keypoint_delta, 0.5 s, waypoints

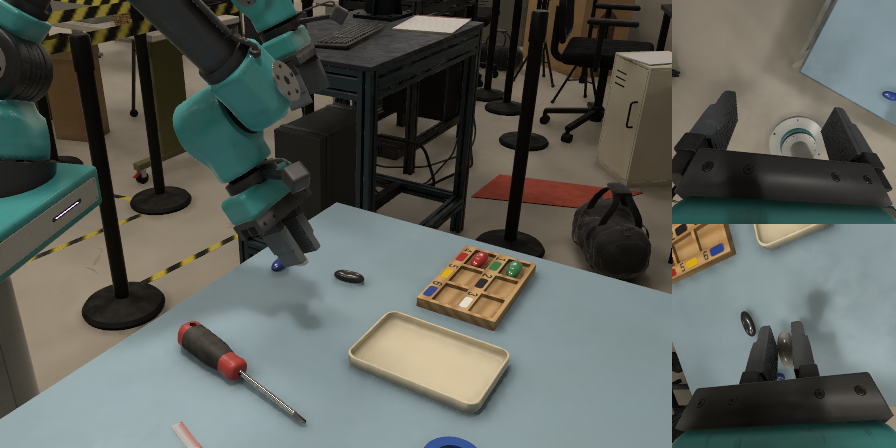R -47 412 748, 51 84 -16, -58 20 -79, 19. L -46 310 1116, 42 90 -12, -26 0 -96, 94. Camera 1289, 0 45 89, 100 0 0

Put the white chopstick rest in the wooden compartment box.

R560503452519462594560470592 L500500500
